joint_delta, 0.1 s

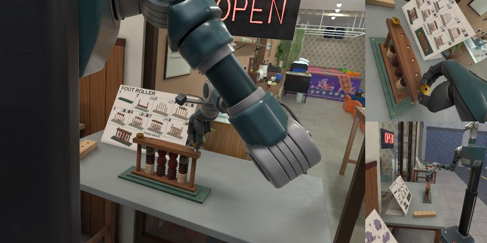R joints -23 40 11 126 39 -65 -1, 381 -287 185, -1 -5 -100, 96 26 -2, 18, tips 16 32 123, 24 64 125, 7 66 125, -10 43 56, -22 42 51. Torso joints 884. Base. Camera -457 -191 504, 96 -5 -28, -3 -100 9

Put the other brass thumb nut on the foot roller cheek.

R497494493510470501504485t500510497i498495498m500494498r500500500l501499501 B500500500
